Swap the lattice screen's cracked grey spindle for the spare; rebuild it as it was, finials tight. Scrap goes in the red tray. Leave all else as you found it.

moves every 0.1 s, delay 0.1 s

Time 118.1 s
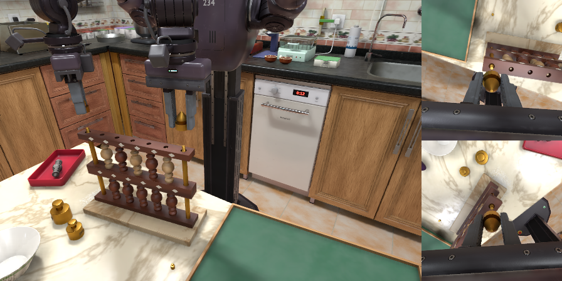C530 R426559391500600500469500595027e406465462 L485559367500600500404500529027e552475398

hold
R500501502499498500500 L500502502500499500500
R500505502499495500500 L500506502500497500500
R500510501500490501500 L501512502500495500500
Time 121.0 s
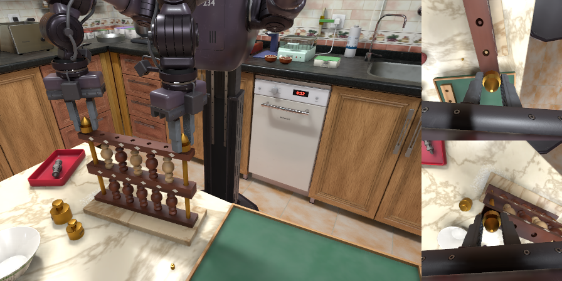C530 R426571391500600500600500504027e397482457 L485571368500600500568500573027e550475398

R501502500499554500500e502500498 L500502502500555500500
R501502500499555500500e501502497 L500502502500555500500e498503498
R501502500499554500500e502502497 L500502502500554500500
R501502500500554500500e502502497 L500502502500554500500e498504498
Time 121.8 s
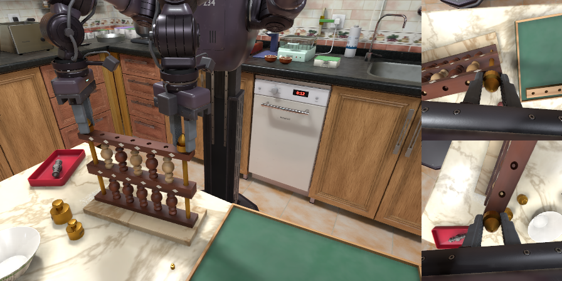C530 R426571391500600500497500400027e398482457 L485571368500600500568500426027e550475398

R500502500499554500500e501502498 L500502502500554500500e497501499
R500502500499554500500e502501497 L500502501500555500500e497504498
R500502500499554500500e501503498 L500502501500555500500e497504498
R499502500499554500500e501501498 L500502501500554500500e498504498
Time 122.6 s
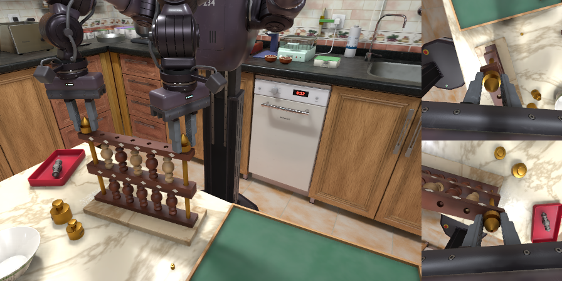C530 R426572391500600500401500511027e398482457 L485572367500600500422500438027e549474398

R500502501500537500500e499508497 L500503501500537500500
R500502501499522500500 L500502501500521500500
hold
hold
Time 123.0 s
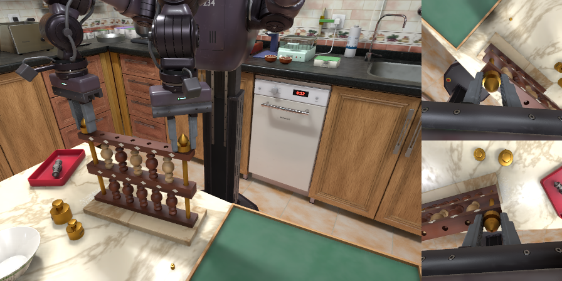C530 R426572391500600500415500552027e396484457 L485572367500600500403500478027e547471400

hold
R500502501500500500519 L500503502500501500519
hold
hold
L500503502500500500500
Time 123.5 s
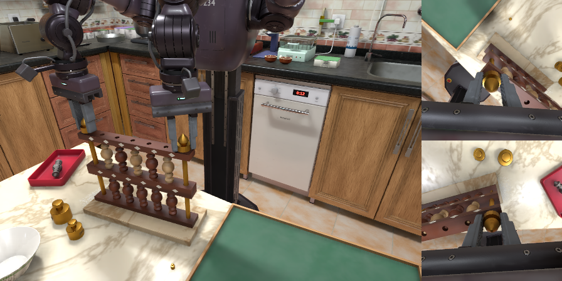C530 R426572391500600500415500552027e396484457 L485572367500600500402500478027e547471400

hold
hold
L501498501
hold
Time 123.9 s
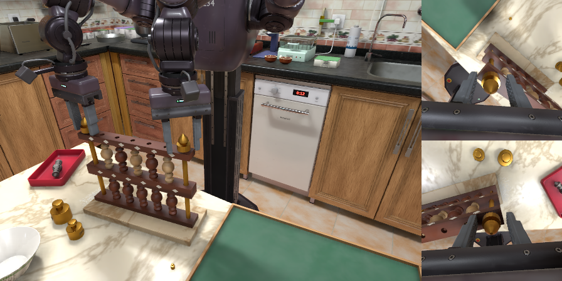C530 R425572391500600500415500553046e396485457 L485573367500600500402500478046e547471400

R501499501500492500500 L501499502500492500500
R500499501500478500500 L501500501500478500500
R500500501500464500500 L501500500500464500500
R501500501500454500500e507490499 L500499500500453500500
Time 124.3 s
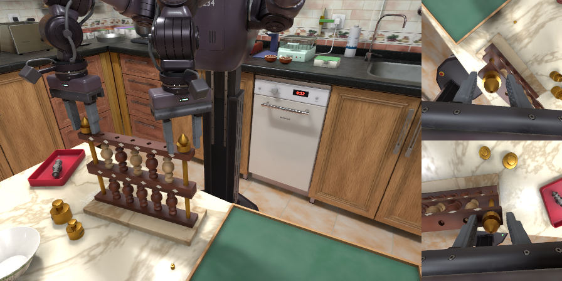C530 R425572391500600500405500531046e396484457 L485572368500600500410500456046e548472400

R501499501500449500500 L501500501500448500500
R501499501499447501500 L501500502499447500500
R501500502499446501500e509489499 L501499502499447500500
R500499502500446500500 L500499501500447500500
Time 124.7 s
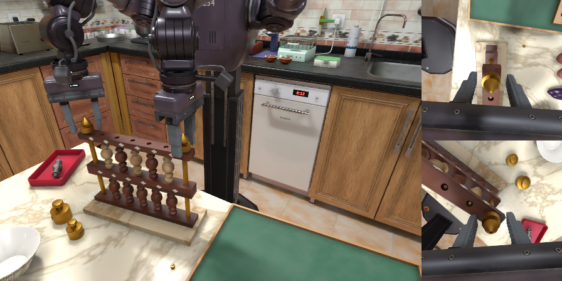C530 R426572391500600500411500455046e399479458 L485572367500600500468500405046e550478396

R500499501500447500500e505497497 L500500501500446500500
R500500501500447500500 L500500501500446500500e500509496
R500500501500446500500e502502497 L500500501500447500500e498501499
R500499501500446501500e500504497 L501499501500447500500
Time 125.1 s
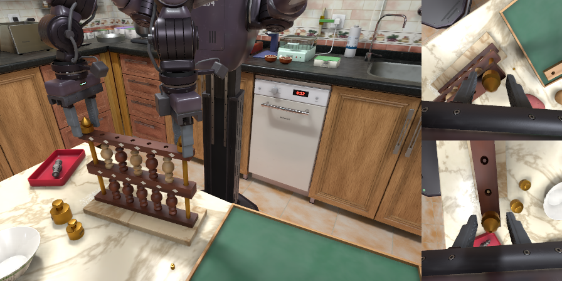C530 R425572391500600500473500404046e401476458 L485572367500600500548500412046e552482394

R500499502500447501500e501503497 L501499502499447500500e497500500
R501499501500447500500 L501500502500446500500e497500500
R501499501500446500500e503500498 L500499501500446500500e496499500
R501499501500446500500e499505497 L501499501500446500500
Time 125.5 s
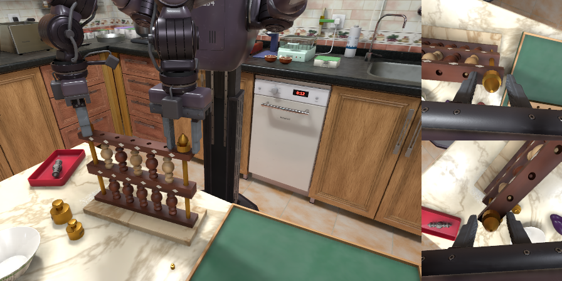C530 R425572391500600500552500414046e401475458 L485572368500600500597500475046e552482394

R500500502500447500500 L500499501500447500500e497502499
R500500501500447500500e501503498 L500500501500447500500e497502499
R500499501500446500500 L501499501500446500500e496500500
R500500502500447500500e501502497 L501499502500446500500e497501499
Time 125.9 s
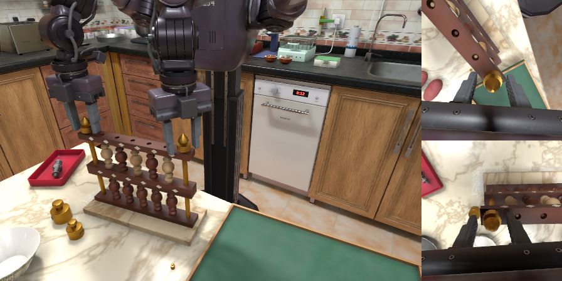C530 R425572391500600500598500480046e401476458 L485572367500600500584500554046e552482394

R501499501499447500500e500504497 L500499502500447500500e496500500
R501500502500446500500e501503497 L501500501500447500500e497502499
R500499501500446501500e501503497 L501500501500446500500e496500500
R500499501500447500500 L501500501500446500500
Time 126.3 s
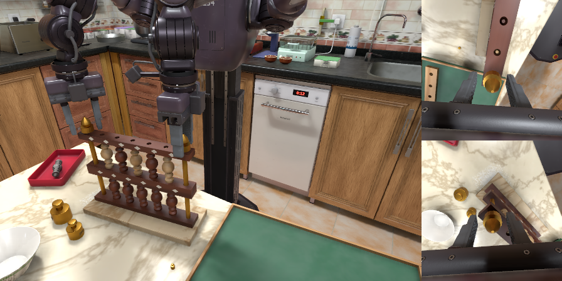C530 R425572391500600500581500558046e401476458 L485572367500600500518500598046e552482394

R501499501500446500500e502501498 L500499501500446500500e496501500
R501499501500446500500 L501499501500447500500e496500500
R500500502500447500500e501503497 L500499502500447500500e496499500
R500499501500447500500 L501500502500446500500e497502499
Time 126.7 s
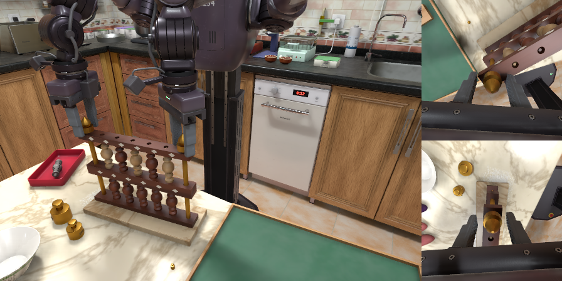C530 R425572391500600500512500599046e401475458 L485572367500600500440500580046e552482394

R500500501500451500500 L500499501500451500500
R501499501500458501500 L501499501500459500500
R501499501500472501500 L501500501500472500500
R501499501500487500500 L501500501500487500500
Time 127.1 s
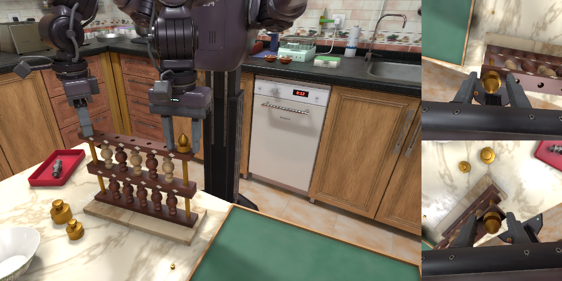C530 R426572391500600500447500585046e403473458 L485572367500600500403500524046e552484394

hold
hold
hold
hold
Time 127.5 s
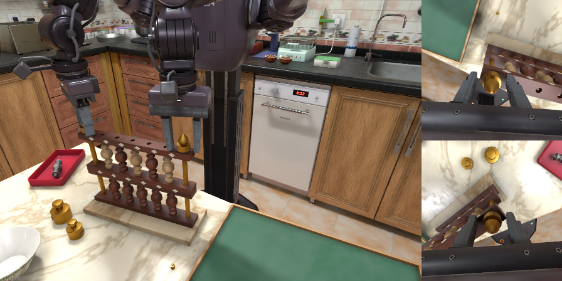C530 R425572391500600500441500581046e404472458 L485572367500600500402500517046e553485393

R501498502 L500497502
R501497502500500500460 L500496503500500500460
R500498502500500500460 L500497502500500500460e497496501
R500499502500500500460 L501498501500500500460
L500499501
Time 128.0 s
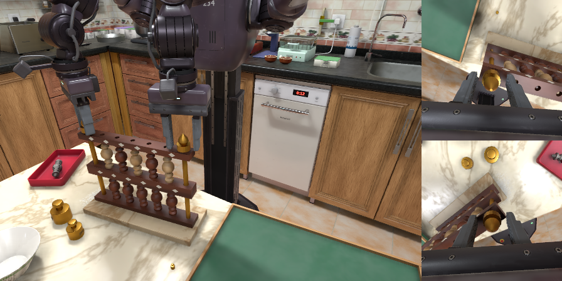C530 R426572391500600500441500581046e403472458 L485572368500600500402500517046e552484394

R501500501500500500460
L501500501500500500467
L500499501
hold
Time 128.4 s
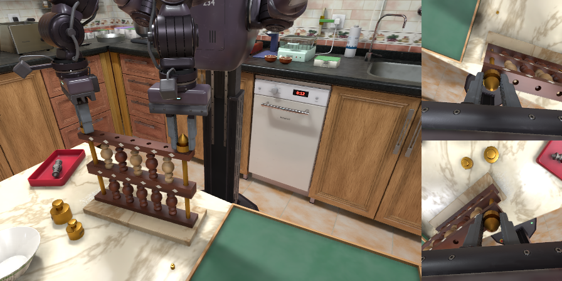C530 R426572391500600500441500581025e403472458 L485572368501600500402500517026e552484394

R500499501500503500500 L500499501499502501500
R500499501500515500500 L500499501499515501500
R501499501500530500500 L500499501500530500500
R501499501500542500500 L500499501500542500500
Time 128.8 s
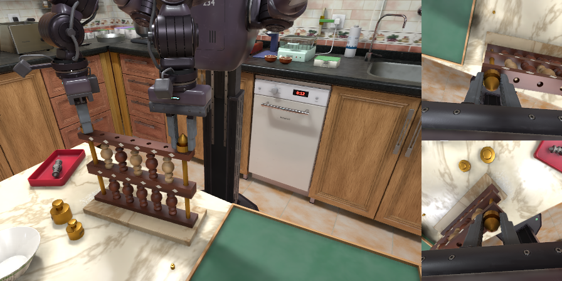C530 R426572391500600500456500590025e403473458 L485572368500600500406500533025e552483394

R501500501500549500500 L500499501500549501500e495489505
R501500501499553500500 L500499501500553501500
R501500501499554500500 L500499502500554500500
R501500501500553500500 L500499502500553500500
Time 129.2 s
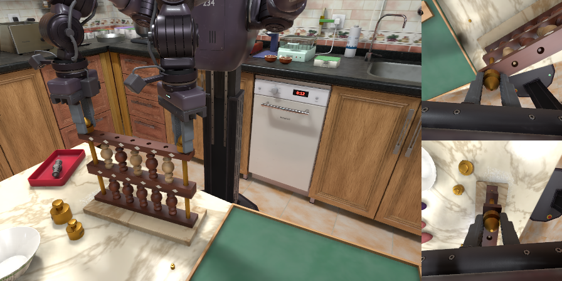C530 R426572391500600500530500596025e400478458 L485572368500600500454500589025e551479396

R501500501499553500500 L500499502500553501500
R501500501499554500500e500504498 L500499502500554500500
R500500501499554500500 L500499502500554500500e494497502
R500500501499553500500e501502497 L500500502500553500500e497503498
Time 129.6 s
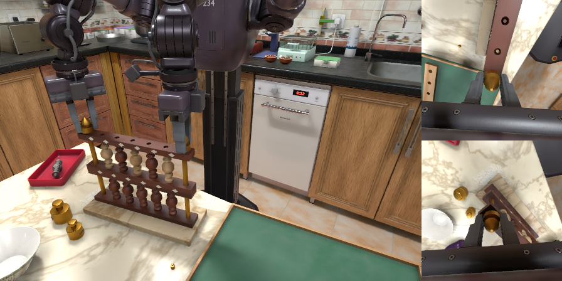C530 R426572391500600500590500543025e397482457 L485572368500600500534500594025e550475398

R500500501499553500500e502501497 L500500502500554500500e498504497
R500500501499553500500e503500497 L500500502501554500500
R500500501499554500500e502501497 L500500502501553500500e497503499
R500500501499554500500e502501497 L500500502500553500500
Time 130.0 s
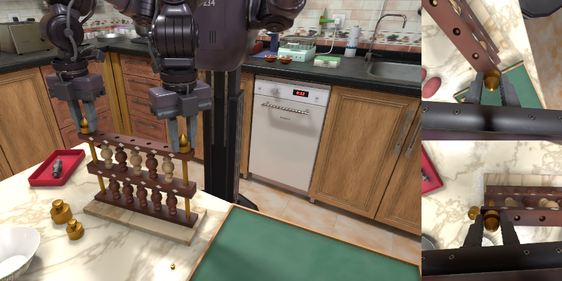C530 R426572391500600500593500464025e397482457 L485572367500600500592500539025e549474398

R500500501499554500500e502502497 L500500502500554500500e497503498
R500500501499554500500e503501497 L500500503500554500500e498504498
R500500501500554500500e502501498 L500500502500553500500e497504498
R500500501500553500500 L500500502500553500500e497504498
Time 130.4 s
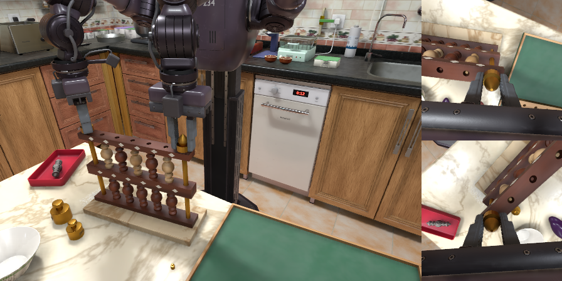C530 R426572391500600500536500407025e397482458 L485572368500600500591500459025e550475398

R500500501500553500500e502502497 L500500502500554500500e497502499
R500500501500554500500e502500498 L501500502500554500500e496501499
R500500501500554500500e502500498 L501500502500554500500e496501499
R500500501500553500500e502501497 L501500502500553500500e497503498
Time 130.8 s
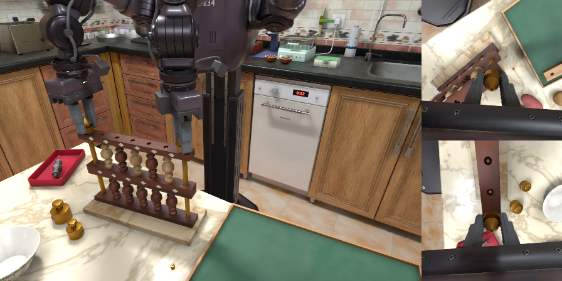C530 R426572391500600500456500410025e397482457 L485572368500600500531500405025e550475398

R500500501500553500500e502500498 L501500502500553500500e497503499
R500500501500554500500e502502498 L501500502500553500500e497503499
R500500501500554500500e502501498 L501500502499553500500
R500500501500554500500 L501500502499554500500e497501499
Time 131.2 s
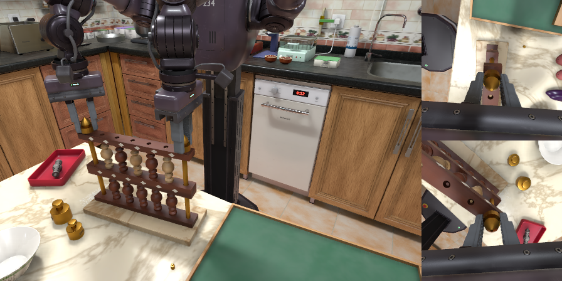C530 R426572391500600500404500471025e397482457 L485572368500600500452500412025e550475398

R500500501500552500500e499507497 L501500502500553500500
R500500501500545500500e501501498 L500500501500545500500
R500500501500536500500 L500500501500536500500
R500500501500521500500 L500500501500521500500
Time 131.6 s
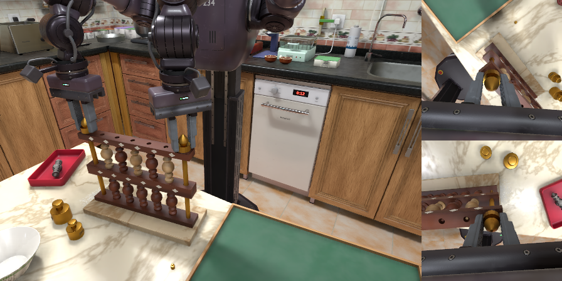C530 R426572391500600500409500542025e397482457 L485572368500600500406500467025e549473399

hold
hold
R500500501500500500521 L500500501500500500521
hold
hold
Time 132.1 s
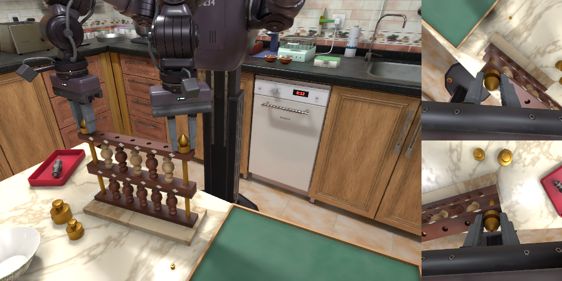C530 R426572391500600500415500553025e396483457 L485572368500600500402500479025e548472400

hold
hold
R501499502
R501499502500497500500 L501498501499497500500
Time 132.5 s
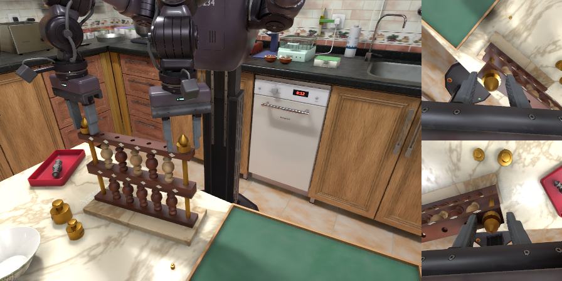C530 R425572391500600500415500553046e396483457 L485572368500600500402500479046e548472400

R501499501500485500500e505495499 L501498501499485500500
R501499501500471500500 L501499501500470500500
R501498501500458500500 L501500501500458500500
R501499501500450500500 L501500501500450500500
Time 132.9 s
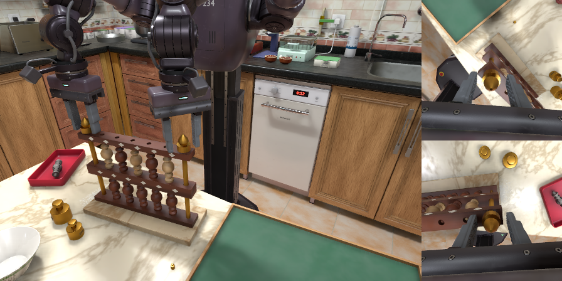C530 R425572391500600500405500532046e398481457 L485572368500600500410500456046e549474399

R500499501499447500500e508489499 L501500501500447500500
R501499501499447500500 L501500501500447500500
R501499502500447501500 L501499502500447500500
R501500502500446501500e505498497 L501499502500446500500
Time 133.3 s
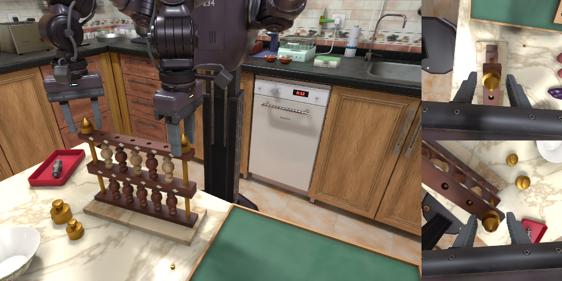C530 R426572391500600500411500455046e400477458 L485572368500600500467500405046e551479396

R500499501500446500500e500504497 L500499501499446500500e499505498
R500500501500447500500 L500500501499447500500e497501499
R500500501500447500500e502501497 L500499501500447500500e497500500
R501499501500447500500 L501499501500446500500e497500500
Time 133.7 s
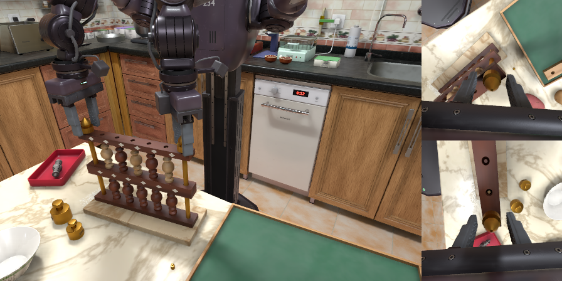C530 R426572391500600500472500404046e401475458 L485572368500600500547500412046e552482395

R500499501500447500500e501503497 L501499501500446500500e497500500
R500499501500446500500 L501500502500447500500e497502499
R500500502500446500500e501502497 L500500501500447500500e497502500
R501499501499446501500e499505497 L500499501500446500500e497501499
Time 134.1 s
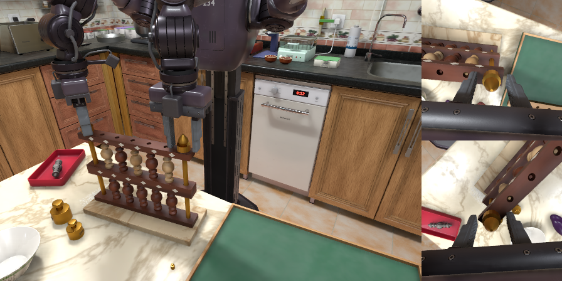C530 R426572391500600500552500414046e401475458 L485572368500600500597500475046e552482395

R500499501500447500500 L500499501500446500500e497500500
R500499502500447500500e501503497 L501500501500447500500e497501499
R501499501500447500500 L501499501500447500500e496500500
R501500501500447500500e502502497 L500499502500446500500e496502499
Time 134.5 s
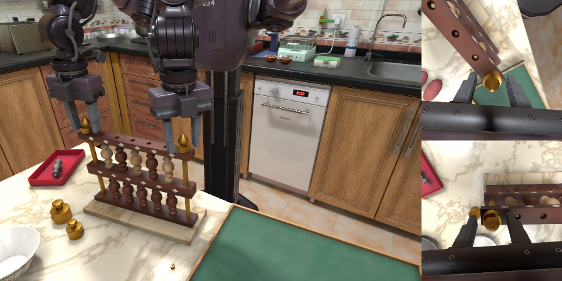C530 R426572391500600500598500480046e401476458 L485572368500600500584500554046e552481395

R500499501500446500500e501503498 L500499502500446500500e497505498
R500500502500446500500e500503498 L501500501500447500500e497502499
R501499501500446500500e500503497 L501500501500447500500e497501499
R501499501500446500500 L500499501500446500500e496500500
